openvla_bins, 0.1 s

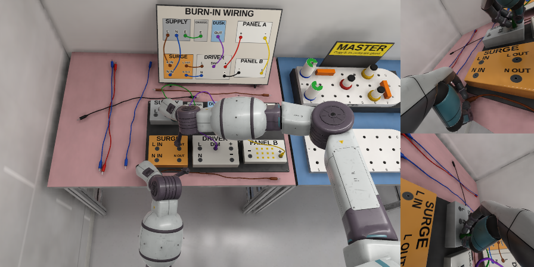R -98 -87 1275, 20 2 98, -82 -54 18, 5, tips 22 45 154, 33 72 155, 9 69 155. L -200 184 1229, -8 42 90, 74 64 -23, 0, tips 24 -44 133, 27 -70 135, 9 -56 79. Base. Camera 1201, 7 -41 -91

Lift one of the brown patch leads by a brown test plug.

128 128 128 128 128 128 0 128 128 128 128 128 128 128 128 128 128 128 128 128 128 128 0 128 128 128 128 128 128 128 128 128 128 128 128
